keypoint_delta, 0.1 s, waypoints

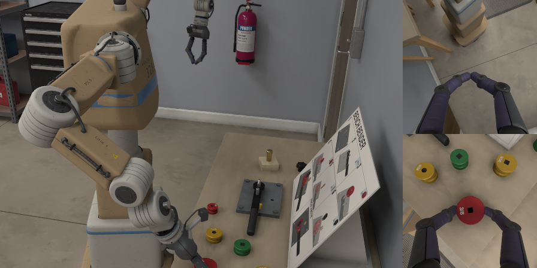R 16 715 781, 47 85 25, 47 0 -88, 46, tips 0 -31 146, 0 32 146. L -18 531 1811, -14 97 -21, -86 -1 52, 0, tips 0 9 145, 0 -5 146. Base. Camera 1599, 1 43 90, 100 -1 0

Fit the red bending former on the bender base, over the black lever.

R500486499506500488493500515t500534486i500452477 L499500501502501500501501499t500497499i500503499 B500500500
